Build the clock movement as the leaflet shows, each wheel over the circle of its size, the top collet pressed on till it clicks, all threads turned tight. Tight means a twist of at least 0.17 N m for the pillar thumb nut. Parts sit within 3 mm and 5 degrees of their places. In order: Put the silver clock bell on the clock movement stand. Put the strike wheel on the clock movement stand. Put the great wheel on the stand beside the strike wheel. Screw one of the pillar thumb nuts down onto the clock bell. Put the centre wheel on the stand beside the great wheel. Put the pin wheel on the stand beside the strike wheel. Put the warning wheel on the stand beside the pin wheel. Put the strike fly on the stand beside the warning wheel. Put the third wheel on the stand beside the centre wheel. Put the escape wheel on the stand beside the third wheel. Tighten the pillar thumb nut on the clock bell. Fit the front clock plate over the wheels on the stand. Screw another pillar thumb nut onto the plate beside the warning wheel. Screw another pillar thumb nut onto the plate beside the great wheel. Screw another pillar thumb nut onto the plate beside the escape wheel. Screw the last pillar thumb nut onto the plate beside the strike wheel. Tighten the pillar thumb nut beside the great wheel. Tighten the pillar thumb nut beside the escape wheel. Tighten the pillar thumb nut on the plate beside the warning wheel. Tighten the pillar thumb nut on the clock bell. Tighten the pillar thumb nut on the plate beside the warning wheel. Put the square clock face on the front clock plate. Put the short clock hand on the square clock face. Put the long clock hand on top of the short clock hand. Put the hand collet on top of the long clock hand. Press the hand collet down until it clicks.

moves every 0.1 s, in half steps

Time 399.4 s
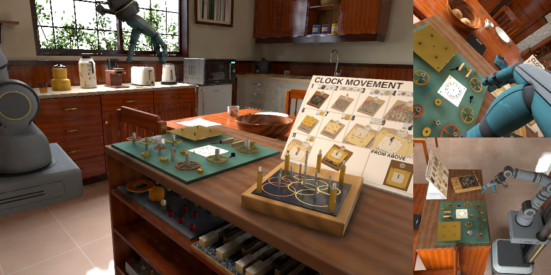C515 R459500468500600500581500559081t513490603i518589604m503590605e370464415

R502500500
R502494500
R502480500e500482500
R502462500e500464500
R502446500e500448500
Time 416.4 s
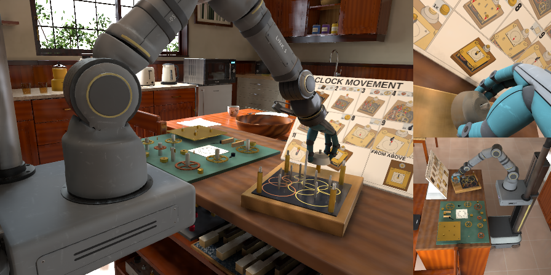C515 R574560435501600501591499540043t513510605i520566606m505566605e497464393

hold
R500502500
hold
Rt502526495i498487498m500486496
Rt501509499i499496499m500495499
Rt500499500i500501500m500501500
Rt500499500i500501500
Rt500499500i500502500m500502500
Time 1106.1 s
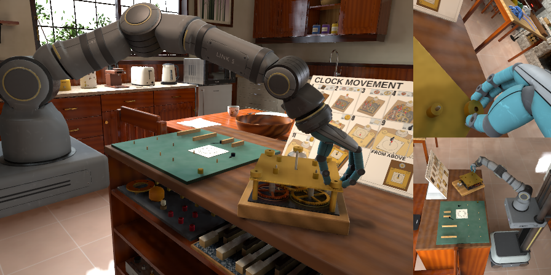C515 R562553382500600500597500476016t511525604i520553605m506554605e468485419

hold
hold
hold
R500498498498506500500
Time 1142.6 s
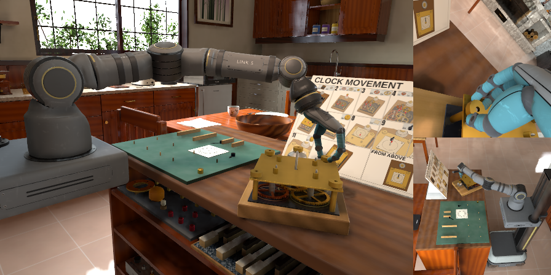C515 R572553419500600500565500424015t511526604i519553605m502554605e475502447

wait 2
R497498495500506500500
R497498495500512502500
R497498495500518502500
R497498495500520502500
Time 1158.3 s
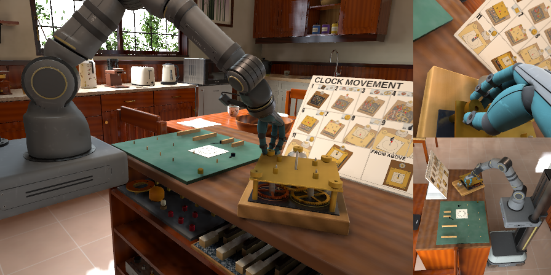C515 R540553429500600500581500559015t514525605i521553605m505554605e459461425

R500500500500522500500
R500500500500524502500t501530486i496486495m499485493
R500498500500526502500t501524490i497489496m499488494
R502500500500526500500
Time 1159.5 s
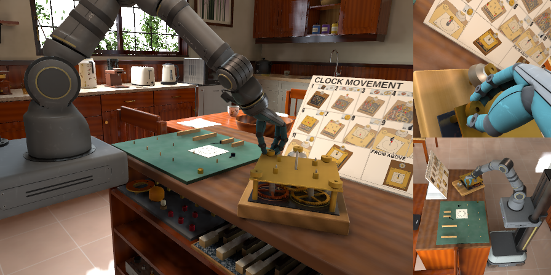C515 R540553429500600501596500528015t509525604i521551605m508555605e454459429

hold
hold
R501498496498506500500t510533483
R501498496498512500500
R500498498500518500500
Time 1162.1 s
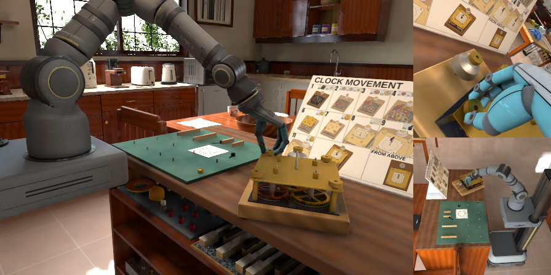C515 R540553429500600500599500489014t513526604i523551605m506554605e451462443

R502500500500510500500
R502500500502512502500
R502500500502514502500
R502500500502514500500
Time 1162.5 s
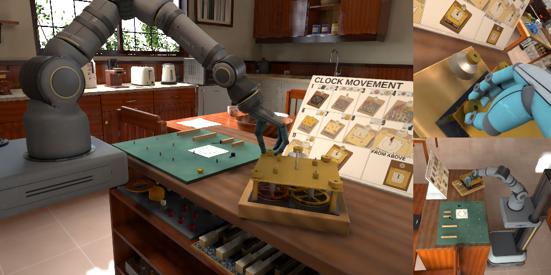C515 R540553429500600500598500483014t512526604i523551605m506555605e450464446

R502498500500512500500
hold
hold
Rt510532484i494483493
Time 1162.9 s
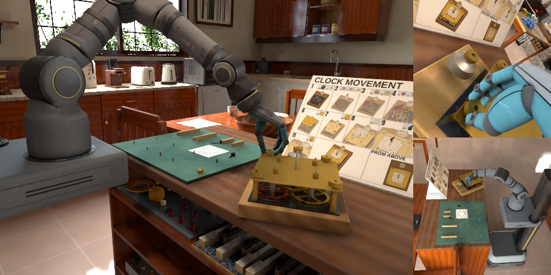C515 R540553429500600500598500479014t512526604i523551605m506555606e450465449

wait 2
Rt506517494i496491497m499490496
Rt500501500i500500499m500499500
Rt500499500i500501500m500501500
Rt501499500i500502500m500502500
Rt501499499i500502500m500502499
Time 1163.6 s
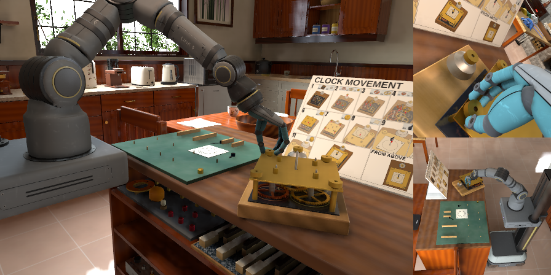C515 R540553429500600500598500479019t511523605i524553605m506557606e450465449

Rt501498500i500503500m500503500
Rt502492500i500509500m500507500
Rt502491500i498511500
Rt501494500i497507500m499503500
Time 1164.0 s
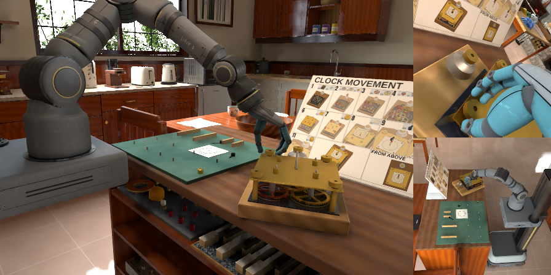C515 R540553429500600500598500478034t512516604i523562605m506563606e450465449

Rt500498500
hold
Rt500501500i499499500
R500490500
R500470500
R510456503500486500500
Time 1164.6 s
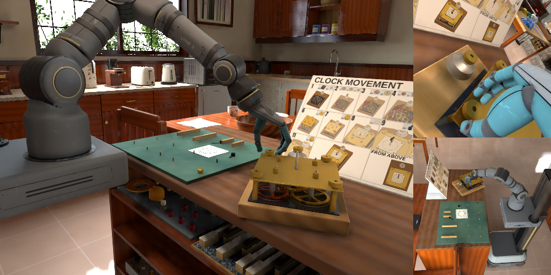C515 R540552429500600500598500478034t512516604i520563605m505563606e449465449

R525452511500462500500e508476457
R542460516500436502500e530476427
R556470520500418500500e550488418
R562478523500410500500
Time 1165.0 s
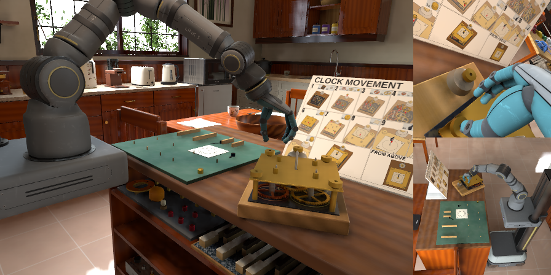C515 R545546431499600499600501505034t513516604i520562605m505563606e452462441

R563482525502406498500
R563484525502406498500
R561486525502406498500
R552498519502420498500
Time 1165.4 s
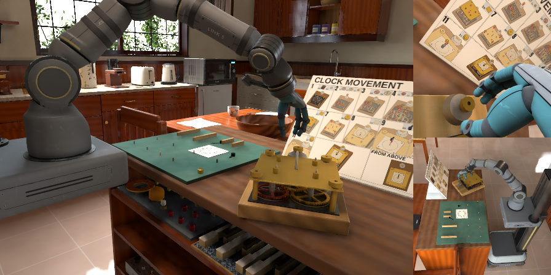C515 R555543435499600499585501553034t513516604i520562605m505563606e463467432

R539514513502442500500
R523524509502464500500
hold
R504510503
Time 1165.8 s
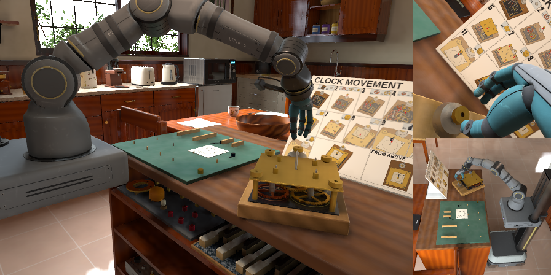C515 R560545437499600499568501573034t513516604i520562605m505563606e471475427

hold
hold
hold
R500512500t500501500i500499500
R500524500
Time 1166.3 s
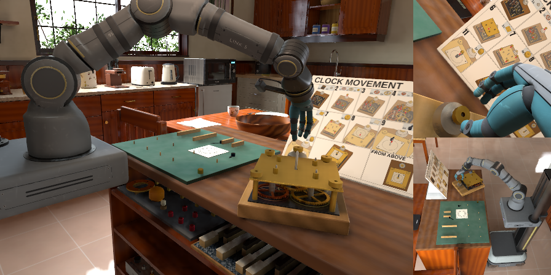C515 R560546437500600500567501574034t513516604i520562605m505563606e471475427

R500532500
R500532500
R500530500
R500528500
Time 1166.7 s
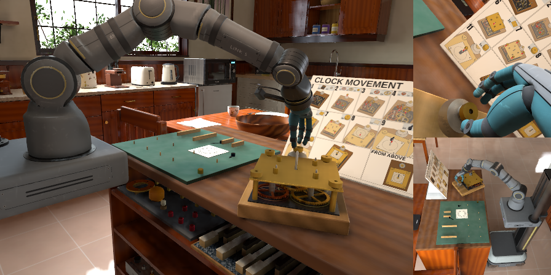C515 R560550437499600500567501574033t513517604i520562605m505563606e473477427

hold
hold
hold
hold
R500500498500500498500t500503500i500498500m500496499
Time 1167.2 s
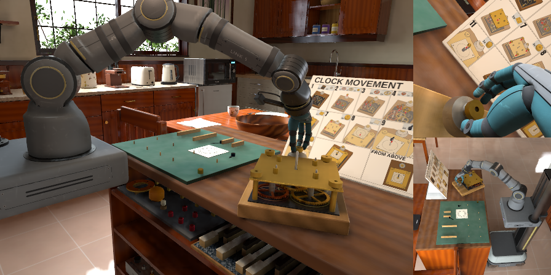C515 R560553437499600500567501574033t513517604i520562605m505563606e473478427

Rt500505500i500496500m500494499
R500498498i500496500
Rt500504500i500496500m500495500
Rt500504500i500496500m500496500
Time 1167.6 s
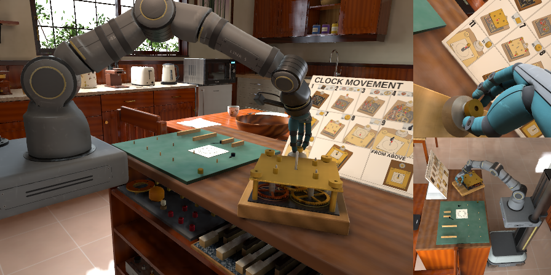C515 R560553437500600500567500574024t513521604i520558605m505557605e473478427

Rt500504500i500496500m500496500
R500500500t500504500i500496500m500501500
Rt500501500i499500500m500499500
Rt501512496i499495498m500494497
Rt502523491i498489496m500487495
hold
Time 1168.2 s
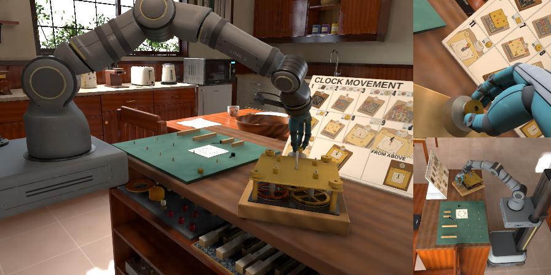C515 R560553437500600500567500574018t513525604i520555605m505555605e473478427

hold
R502498500500506500500
R500498500500512500500
R500498500500518500500
R500498500500522500500
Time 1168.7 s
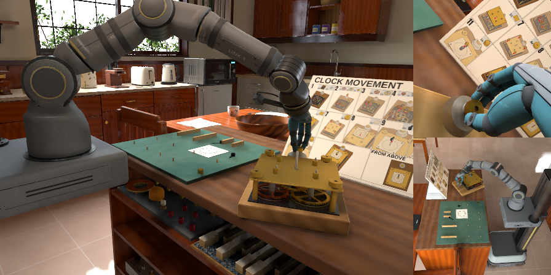C515 R560553437500600500571500571017t513526604i520554605m506555605e472477427

R502500500500524500500t502522491i498489497m498487495
R502498500500526500500t504525489i498488496m498485494
R502500498500526500500t505529487i498487495m499484493e487492520
R502498498500528500500t505530486i498486495
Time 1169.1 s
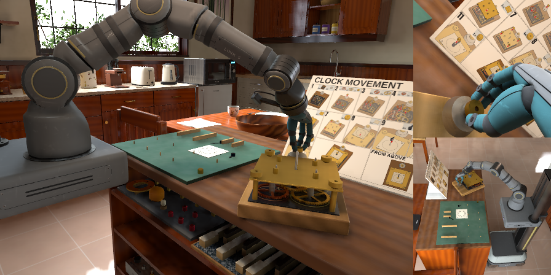C515 R560553437500600500579500561016t511526604i520553605m505554605e470475430

R502498498500528500500t506530486
R500498498500526500500m499484493
R500500498500520500500
R500500498500514500500
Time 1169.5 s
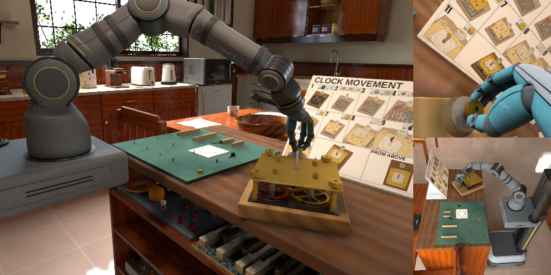C515 R560553437500600500587500550015t509526604i521552605m506555605e469474432

R502500498500510500500
R502498498500508500500t509530486m498483492
hold
R502498498500506500500t511530486
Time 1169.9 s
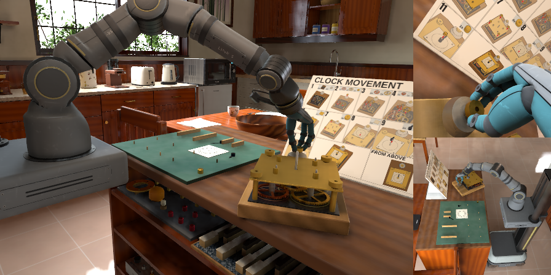C515 R560553437500600500589500545015t509526604i521552605m505555605e468473433

hold
hold
hold
R503500496498506500500
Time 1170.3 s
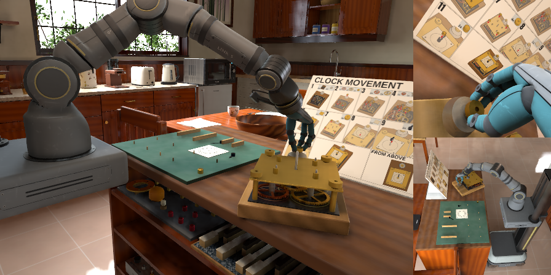C515 R560553437500600501590499544015t509526604i521552605m505555605e468473434

R503500496498512500500t512531485
R503500496498516500500
R503498496500516500500
R503498496500512500500
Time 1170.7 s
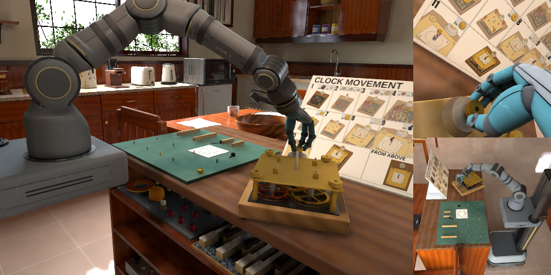C515 R560553437501600500593499538015t510526604i521552605m505555605e467473435

hold
Rt513531485i497486495
hold
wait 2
R502500500500506500500
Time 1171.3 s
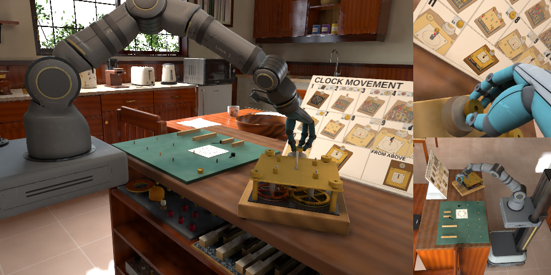C515 R560553437501600500593499536015t511526604i522552605m505554605e467473435

R502500500500510500500
R502500500500512500500i495485494
R502500498500514502500
hold
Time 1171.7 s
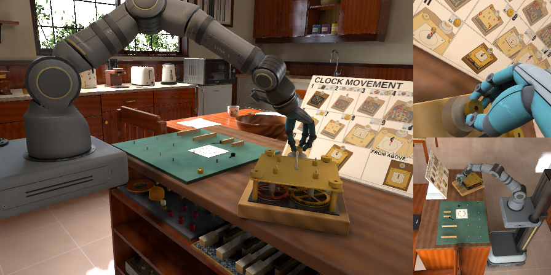C515 R560553437501600500595499532015t511526604i521553605m505554605e466473436

hold
Rt513531484
R500500498500502500500
hold
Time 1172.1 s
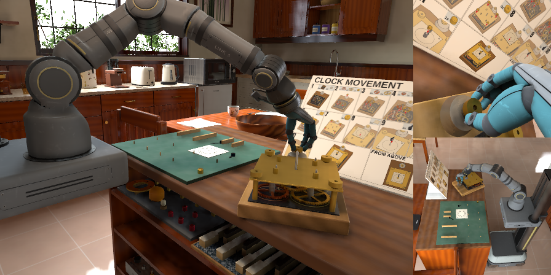C515 R560553436500600500596500529015t513525604i520554605m505552605e466473437

Rm500487493
hold
Rt506517494i499491497m499493497
Rt499500500i500499500m499500500
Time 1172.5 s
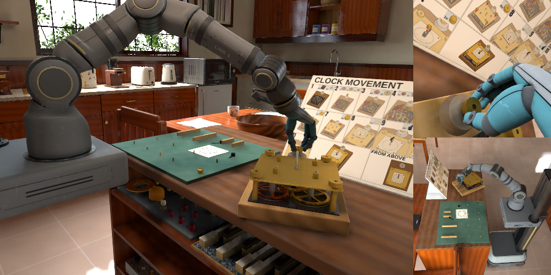C515 R561553436500600500596500529016t514525604i520555605m506552605e466473437

Rt499499500i500501500m499501500
Rt500498500i500501500m500502500
Rt502499500i500502500m500502500
Rt502498500i500503500m500503500
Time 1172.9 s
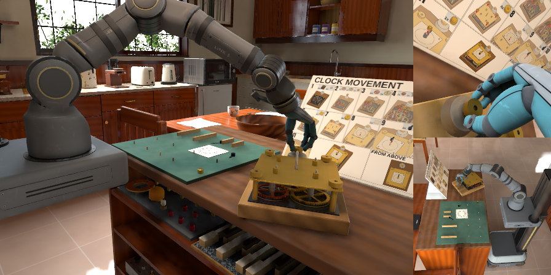C515 R560553436500600500596500529020t512523604i520556606m505554605e466473437

Rt501491500i500508500m500509500
Rt500492500i500506500m500510500
Rt500495500i500503500m500506500
Rm500501500
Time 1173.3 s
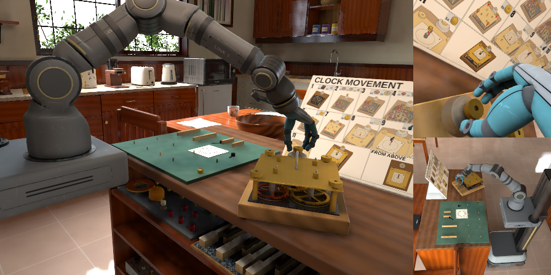C515 R560553437500600500596500529035t513516604i520563606m505564605e466473437

R500490500
R500472500
R489452494500490500500
R466434485500474500500
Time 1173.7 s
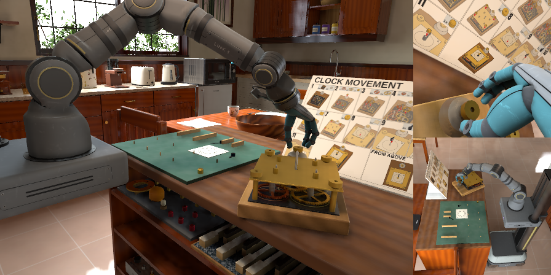C515 R560550437500600500595500530034t513516604i520562606m505563605e465472437

R437428475500452500500t499500500
R414428466500434500500
R406450463500428500500e459446446
R412486466502432500500
